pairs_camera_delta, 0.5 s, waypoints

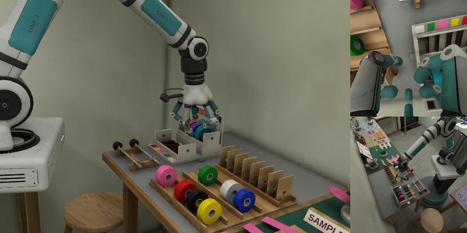R 67 39 1064, 6 94 34, 55 -32 77, 60, tips 0 -32 145, 25 -8 109, 16 22 109, -32 45 147, -26 -9 108. Base. Camera 448, 4 -96 -28

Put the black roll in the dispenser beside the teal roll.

position x=-20 y=+64 z=-177 rotation rx=-1.1 ry=-0.2 rz=+1.2 grip=-1 thumb thumb_x=+0 thumb_y=+1 thumb_z=+0 index index_x=+0 index_y=+0 index_z=+0 middle middle_x=+0 middle_y=-1 middle_z=+0 ring ring_x=+0 ring_y=+0 ring_z=+1 little little_x=+0 little_y=+0 little_z=+0 | base forward=+0 left=+0 turn_left=+0.0
